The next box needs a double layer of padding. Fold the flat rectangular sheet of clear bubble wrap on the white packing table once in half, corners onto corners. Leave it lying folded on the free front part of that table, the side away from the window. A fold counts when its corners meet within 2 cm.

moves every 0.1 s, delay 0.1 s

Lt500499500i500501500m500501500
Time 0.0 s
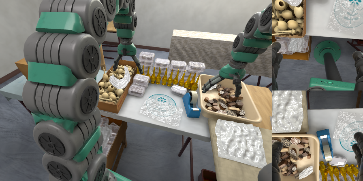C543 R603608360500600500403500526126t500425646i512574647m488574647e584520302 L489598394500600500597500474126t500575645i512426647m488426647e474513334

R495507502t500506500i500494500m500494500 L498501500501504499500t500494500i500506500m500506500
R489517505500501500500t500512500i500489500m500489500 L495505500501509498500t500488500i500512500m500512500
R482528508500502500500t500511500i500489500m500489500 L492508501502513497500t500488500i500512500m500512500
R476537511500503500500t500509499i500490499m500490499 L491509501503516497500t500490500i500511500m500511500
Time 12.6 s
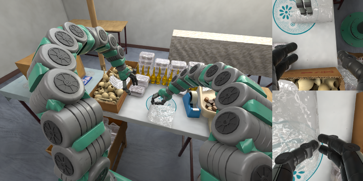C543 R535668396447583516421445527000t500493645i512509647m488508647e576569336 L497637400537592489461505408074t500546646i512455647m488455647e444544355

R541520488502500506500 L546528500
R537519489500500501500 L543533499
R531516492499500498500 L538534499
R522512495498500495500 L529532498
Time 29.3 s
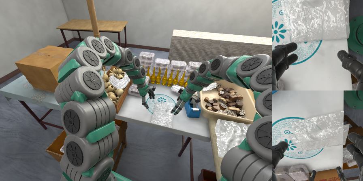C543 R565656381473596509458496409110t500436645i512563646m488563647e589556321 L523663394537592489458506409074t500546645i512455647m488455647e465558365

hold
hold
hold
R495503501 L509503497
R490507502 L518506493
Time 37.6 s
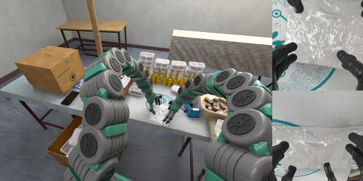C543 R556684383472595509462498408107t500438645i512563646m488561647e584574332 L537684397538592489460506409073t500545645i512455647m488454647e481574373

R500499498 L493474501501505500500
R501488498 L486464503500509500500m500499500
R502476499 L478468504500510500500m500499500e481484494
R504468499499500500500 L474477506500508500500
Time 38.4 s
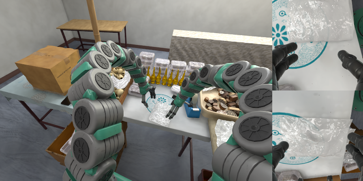C543 R559668382472596507462496408109t500437646i512563647m488562647e586563327 L524667400535592485445508417074t500547646i512455647m488455647e470564370

R509484498
R507488499
R504494500
hold
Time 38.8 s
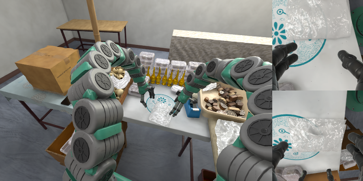C543 R563660381472596507462495408110t500436646i512563647m488563647e588558324 L523667400535592484445507417074t500547646i512455647m488455647e469564370

hold
hold
hold
R496503501500501500500 L507501494
R492506502500502500500 L515503488
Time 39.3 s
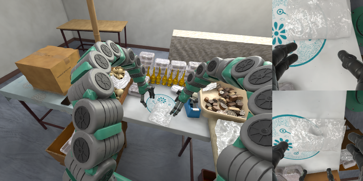C543 R563660381472596507462495408110t500436646i512563647m488563647e588558324 L523667400535592484445507417074t500547646i512455647m488455647e469564370

R488510504500504500500 L521507482499500500500
R486512505501505500500 L523510479
R487514505501506500500 L520514483499500499500
R489515504501506500500 L514517488
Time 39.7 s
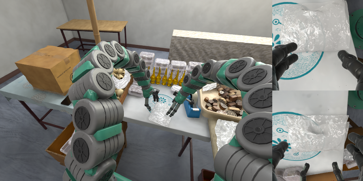C543 R559663382472596508458495409110t500436646i512563647m488563647e585560326 L529669394535592484445506417074t500547646i512455647m488455647e475564368

R491514503501506500500 L509518492
R493512502500505500500 L506517496
R495510501500504501500 L505516498
R497509501501503501500 L505516498
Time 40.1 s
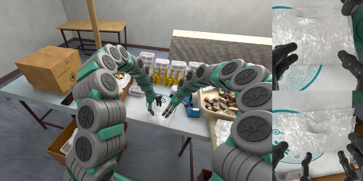C543 R554670384473596511450496414110t500436646i512563647m488563647e582563328 L535677389535592483445506417074t500547646i512455647m488455647e478569370

R499512500501502500500 L505514497
R500516499 L504512498
R501517499 L502507499
R501516500
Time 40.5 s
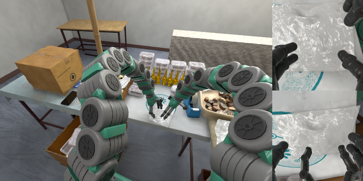C543 R553675384473596512447496415110t500436646i512563647m488563647e582566329 L537683388535592483445506417074t500547646i512455647m488455647e481573371

R501515500 Lt500499500
R502514500 Lt500499499
R502511500
R501509500
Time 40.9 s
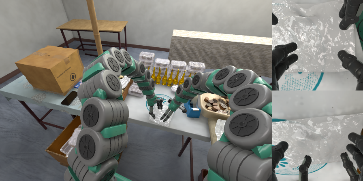C543 R554682384473596512447496415110t500436646i512563647m488563647e582571331 L537683388535592483445506417074t500546646i512455647m488455647e481573371

R501505499
hold
Ri500499500
hold
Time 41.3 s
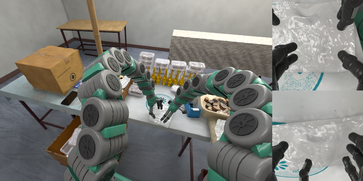C543 R554684384474595514447498415110t500436645i512564646m488563647e582572331 L537683388535592483445506417074t500546645i512455647m488455647e481573371

R500503500
L500499501500501500500t500499501
Rt500499500 L499496501501502500500
R500503499i500498501 L493497500
L487499498t500501500
L485500499t500501500
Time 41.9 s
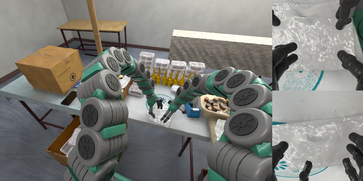C543 R554684384474595514447498415110t500436645i512564646m488563647e582572331 L536683388535592483443507418073t500545646i512455647m488455647e480572371

L486500499
L491504500
L497507500
Ri500498501 L500506500
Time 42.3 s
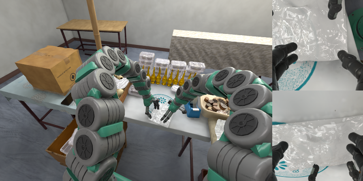C543 R554684384474595514447497415110t500436645i512564647m488563647e583572331 L531683388535592483443507418074t500546646i512455647m488455647e475572371

L500504500
L500500500
Ri500497500 L501497501
L504497506t500501500
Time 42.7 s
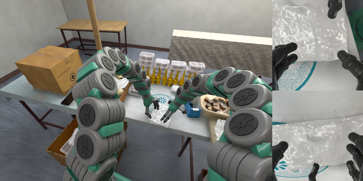C543 R554683384474595513447497415110t500436645i512564647m488563647e582572331 L531683388535592482443506418074t500546646i512455647m488455646e475572371

L506499511
Rt500499501 L505503509
L502507503
L500507499
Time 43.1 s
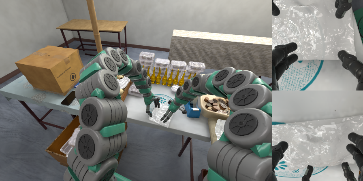C543 R554684384474596514447497415110t500436645i512563646m488563647e582572331 L532683391535592483443507418075t500547646i512455647m488455647e477573372

L500504499t500499500
Rt500499500 L500500499
L501496500
L504496505
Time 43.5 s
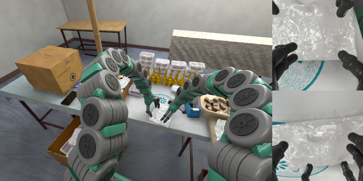C543 R554683384474596514447498415110t500436646i512563646m488563647e582572331 L532683391535592483443506418075t500547645i512455647m488455646e478573372

Ri500499501 L506499510
Rt500499499 L504505509
L502508505
hold
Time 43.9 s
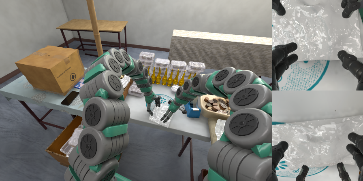C543 R554683384474596514447498415110t500436646i512563647m488563647e582572331 L534683394535592482443506418074t500546645i512455647m488455647e480574373

hold
L500500501
L501496502
L504496507m500498501
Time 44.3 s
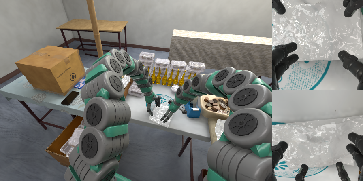C543 R554684384474595513447497415110t500435645i512563647m488563647e582572331 L534684394535592482443506418075t500547645i512455647m488456646e480574373

Rt500500501 L506499511m500499500
L504504508
L502507503
L500505501
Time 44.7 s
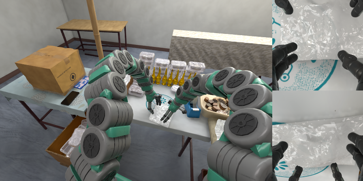C543 R554683384474596513447497415110t500435645i512563647m488563647e582572331 L536683397535592483443506418074t500546645i512455647m488455647e483575374

Ri500499500
L500500500
L500496501
L503496507t500499501
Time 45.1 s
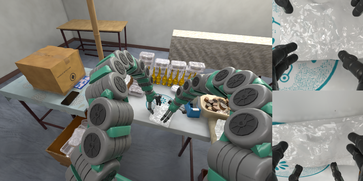C543 R554683384474596514447498415110t500436646i512563647m488563647e582572331 L536683397535592482443506418075t500547645i512455647m488455646e483575374

Rt500501500 L506499512
L505504509
L502508503
L500506500t500500499
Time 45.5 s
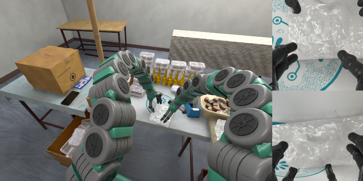C543 R554683384474596514447498415110t500436645i512563647m488563647e582572331 L538683401535592483443506418074t500546646i512455647m488455646e486576375

L500505500
hold
hold
R500504499 L500497500t500499501
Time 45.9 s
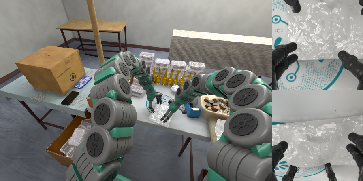C543 R554684384474595514447498415110t500436645i512563647m488563647e582572331 L538684401535592482443506418075t500547645i512455647m488455646e486577375

R500503499 L500488500
R500493499 L498476500
R501482499 L493468500
R503469498i500500501 L485466500
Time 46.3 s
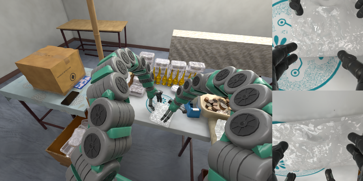C543 R554683384474596513447497415109t500436645i512563647m488563647e582571331 L537679401535592483443507418074t500546646i512455647m488455646e485573374

R506462497499501501500i500501500 L479469499
R510462496t500499500 L476478500
R512464494 L476485501
R513469493499500500500 L480490501
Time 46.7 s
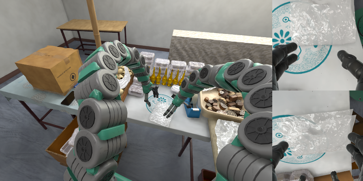C543 R558666382473595513446496416110t500436646i512563647m488563647e585561326 L528665401535592484443507418074t500546646i512455647m488454646e476564371

R512475494 L485494500
R511482494 L491498500
R509487496499500500500
R505493498
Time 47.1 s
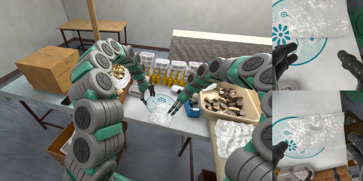C543 R562657380473595513446496416110t500436646i512563647m488563647e589554320 L523663401535592483443507418074t500546646i512455647m488454646e470562370

hold
hold
hold
hold
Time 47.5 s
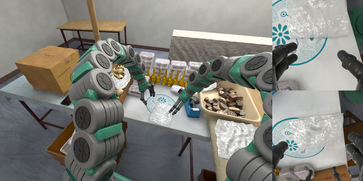C543 R563655379473596512446495416110t500436646i512563647m488563647e589553319 L523663401535592483443507418074t500546646i512455647m488454646e470562370

hold
hold
hold
hold
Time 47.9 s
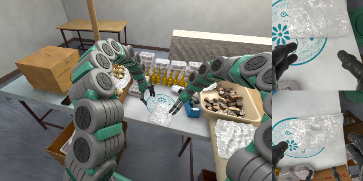C543 R563655379473596512446495416110t500436646i512563647m488563647e589553319 L523663401535592483443507418074t500546646i512455647m488454646e470562370

done
